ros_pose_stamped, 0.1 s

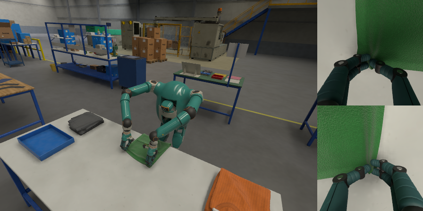R 589 -130 16, 12 0 -99, 99 -7 12, 0, tips 0 -6 140, 12 8 143, -12 8 143. L 607 126 16, 12 -2 -99, -99 6 -12, 0, tips 0 6 140, 12 -7 143, -12 -9 144. Base. Camera 1298 557 909, -78 -44 -45, -51 86 5
right_pose: {position: {x: 0.5894, y: -0.1302, z: 0.0157}, orientation: {x: 0.730, y: 0.681, z: 0.044, w: 0.041}}
right_gripper: {position: 0.0000}
right_thumb: {thumb_x: 0.0000, thumb_y: -0.0064, thumb_z: 0.1399}
right_index: {index_x: 0.0115, index_y: 0.0084, index_z: 0.1430}
right_middle: {middle_x: -0.0115, middle_y: 0.0084, middle_z: 0.1433}
left_pose: {position: {x: 0.6068, y: 0.1257, z: 0.0165}, orientation: {x: -0.685, y: 0.725, z: -0.049, w: 0.039}}
left_gripper: {position: 0.0000}
left_thumb: {thumb_x: 0.0000, thumb_y: 0.0062, thumb_z: 0.1400}
left_index: {index_x: 0.0115, index_y: -0.0072, index_z: 0.1427}
left_middle: {middle_x: -0.0115, middle_y: -0.0093, middle_z: 0.1436}
base: {forward: 0.0000, left: 0.0000, turn_left: 0.000}

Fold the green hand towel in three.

right_pose: {position: {x: 0.5895, y: -0.1302, z: 0.0117}, orientation: {x: 0.729, y: 0.681, z: 0.047, w: 0.045}}
right_thumb: {thumb_x: 0.0000, thumb_y: 0.0106, thumb_z: 0.1307}
right_index: {index_x: 0.0115, index_y: -0.0075, index_z: 0.1359}
right_middle: {middle_x: -0.0115, middle_y: -0.0086, middle_z: 0.1363}
left_pose: {position: {x: 0.6070, y: 0.1267, z: 0.0135}, orientation: {x: -0.685, y: 0.725, z: -0.055, w: 0.045}}
left_thumb: {thumb_x: 0.0000, thumb_y: -0.0109, thumb_z: 0.1305}
left_index: {index_x: 0.0115, index_y: 0.0078, index_z: 0.1357}
left_middle: {middle_x: -0.0115, middle_y: 0.0074, middle_z: 0.1363}
base: {forward: 0.0001, left: 0.0000, turn_left: 0.000}
